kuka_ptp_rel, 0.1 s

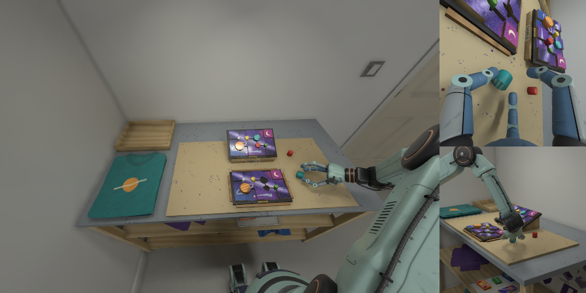R joints 51 48 96 64 78 -92, 422 -234 66, 47 73 -50, 86 -26 44, 56, tips 0 -36 147, 31 18 146, -31 18 147. Torso joints 270. Base. Camera 52 205 678, 68 -4 -74, -6 -100 0

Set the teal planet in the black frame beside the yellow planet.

PTP_REL {A1 -0.21, A2 0.44, A3 0.16, A4 0.51, A5 -0.45, A6 -0.46}
GRIP(56.3)
